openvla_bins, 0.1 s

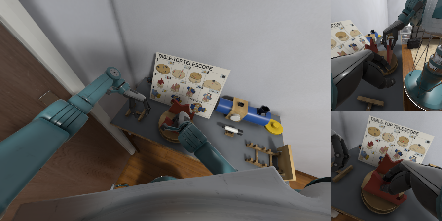R 39 65 585, -40 34 85, 45 -74 50, 7, tips 15 36 125, 24 57 126, 6 58 125. L -127 22 602, 7 93 36, -99 11 -7, 30, tips 15 -24 124, 24 -69 125, 6 -69 125. Base. Camera 654, 0 -56 -83

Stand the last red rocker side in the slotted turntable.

128 128 128 128 128 128 25 128 127 128 128 129 128 128 129 128 128 128 128 128 128 128 81 128 128 128 128 128 128 128 128 128 128 128 128
